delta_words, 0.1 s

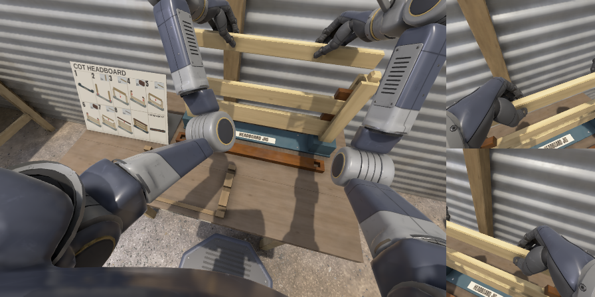R 264 264 499, -42 87 24, 23 -15 96, 11, tips 16 34 124, 21 60 125, 3 59 125, -13 59 122, -28 59 109. L 30 263 555, 50 87 2, -24 16 -96, 11, tips 15 -35 123, 20 -62 125, 3 -61 124, -12 -61 121, -28 -61 109. Base. Camera 1379, 0 84 55, 100 0 0

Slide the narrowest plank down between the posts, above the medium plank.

R down 1 near 1 cw 1 close 11t503546471i499472486m501486494r502492496l502495498 L down 1 near 1 tipaway 0 close 11t504457473i499528486m502515493r501508497l501503500 B500500500
